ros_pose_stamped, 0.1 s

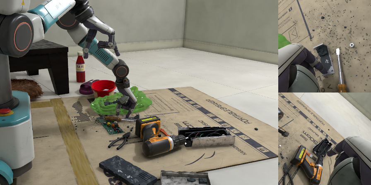R 378 48 357, 0 0 -100, 100 0 0, 65, tips 15 -10 122, 16 103 119, 6 37 87, -9 31 78, -19 32 71. L 530 279 34, -40 -1 -92, -89 -22 39, 21, tips 15 -20 122, 15 -76 123, 7 -36 87, -9 -32 78, -18 -32 71. Camera 132 -955 530, 34 89 -29, 94 -35 3
right_pose: {position: {x: 0.3782, y: 0.0478, z: 0.3569}, orientation: {x: -0.707, y: -0.707, z: 0.000, w: 0.000}}
right_gripper: {position: 0.0650}
right_thumb: {thumb_x: 0.0149, thumb_y: -0.0100, thumb_z: 0.1220}
right_index: {index_x: 0.0156, index_y: 0.1033, index_z: 0.1186}
right_middle: {middle_x: 0.0064, middle_y: 0.0366, middle_z: 0.0872}
right_ring: {ring_x: -0.0087, ring_y: 0.0313, ring_z: 0.0782}
right_little: {little_x: -0.0187, little_y: 0.0323, little_z: 0.0708}
left_pose: {position: {x: 0.5302, y: 0.2787, z: 0.0336}, orientation: {x: 0.765, y: -0.611, z: -0.157, w: 0.130}}
left_gripper: {position: 0.0213}
left_thumb: {thumb_x: 0.0152, thumb_y: -0.0196, thumb_z: 0.1222}
left_index: {index_x: 0.0155, index_y: -0.0756, index_z: 0.1230}
left_middle: {middle_x: 0.0065, middle_y: -0.0362, middle_z: 0.0872}
left_ring: {ring_x: -0.0091, ring_y: -0.0317, ring_z: 0.0785}
left_little: {little_x: -0.0184, little_y: -0.0318, little_z: 0.0709}

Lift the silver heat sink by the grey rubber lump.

right_pose: {position: {x: 0.3775, y: 0.0478, z: 0.3586}, orientation: {x: -0.707, y: -0.707, z: -0.001, w: -0.001}}
right_gripper: {position: 0.0651}
right_thumb: {thumb_x: 0.0148, thumb_y: -0.0097, thumb_z: 0.1220}
right_index: {index_x: 0.0154, index_y: 0.1034, index_z: 0.1190}
right_middle: {middle_x: 0.0064, middle_y: 0.0366, middle_z: 0.0871}
right_ring: {ring_x: -0.0090, ring_y: 0.0313, ring_z: 0.0774}
right_little: {little_x: -0.0180, little_y: 0.0324, little_z: 0.0707}
left_pose: {position: {x: 0.5145, y: 0.2842, z: 0.0357}, orientation: {x: 0.765, y: -0.611, z: -0.156, w: 0.129}}
left_gripper: {position: 0.0211}
left_thumb: {thumb_x: 0.0151, thumb_y: -0.0195, thumb_z: 0.1222}
left_index: {index_x: 0.0153, index_y: -0.0752, index_z: 0.1231}
left_middle: {middle_x: 0.0065, middle_y: -0.0363, middle_z: 0.0862}
left_ring: {ring_x: -0.0093, ring_y: -0.0317, ring_z: 0.0782}
left_little: {little_x: -0.0175, little_y: -0.0320, little_z: 0.0712}
